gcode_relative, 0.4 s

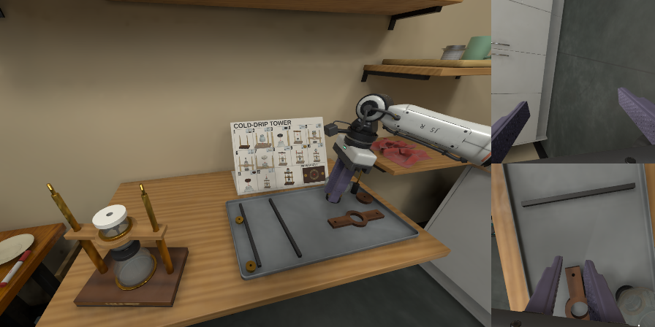R 450 -455 1023, 8 13 -99, 88 -48 0, 31. L -319 -28 601, -19 -84 -50, -20 54 -82, 128. Base. Head -24 30. Camera 152 -38 1382, 79 -36 -50, -41 -91 0

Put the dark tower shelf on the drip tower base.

T1 G91 G1 X-35.0 Y-82.5 Z-28.9 A-5.7 B3.4 C14.0 S31.0
